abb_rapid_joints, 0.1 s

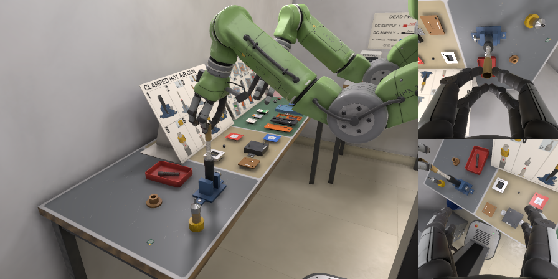R joints 5 -36 62 102 149 138 -155, 431 -137 231, 32 33 -89, 35 -91 -21, 126, tips 18 -74 147, 18 74 147, -18 74 147, -18 -74 147. L joints -12 -14 57 81 133 132 41, 529 97 214, 33 -9 -94, 22 97 -1, 13, tips 19 12 147, 18 -16 146, -18 -4 147, -18 7 147. Torso joints 782. Base. Camera 262 742 492, 33 -85 -42, -94 -35 -3
T_ROB_R: MoveAbsJ [4.5,-36.4,62.0,102.1,149.1,138.0,-154.7], vmax, fine, tool0;
T_ROB_R: g_MoveTo 126.1;
T_ROB_R: Set_thumb [18.4,-73.8,146.7];
T_ROB_R: Set_index [18.4,73.6,146.7];
T_ROB_R: Set_middle [-18.4,73.6,146.7];
T_ROB_R: Set_ring [-18.4,-73.6,146.7];
T_ROB_L: MoveAbsJ [-12.2,-13.8,57.2,81.1,132.6,132.0,41.4], vmax, fine, tool0;
T_ROB_L: g_MoveTo 12.7;
T_ROB_L: Set_thumb [18.5,12.5,146.7];
T_ROB_L: Set_index [18.4,-16.2,146.4];
T_ROB_L: Set_middle [-18.4,-4.2,147.1];
T_ROB_L: Set_ring [-18.4,7.4,146.9];
Set_torso [782.5];
Set_base [0.0,0.0,0.0];

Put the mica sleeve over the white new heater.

T_ROB_L: MoveAbsJ [-12.3,-13.9,55.6,81.8,133.8,130.1,42.8], vmax, fine, tool0;
T_ROB_L: g_MoveTo 0.0;
T_ROB_L: Set_thumb [18.5,7.4,144.9];
T_ROB_L: Set_index [18.4,-8.4,143.7];
T_ROB_L: Set_middle [-18.4,5.4,142.9];
T_ROB_L: Set_ring [-18.4,-2.5,142.9];
Set_base [0.0,-0.1,0.0];
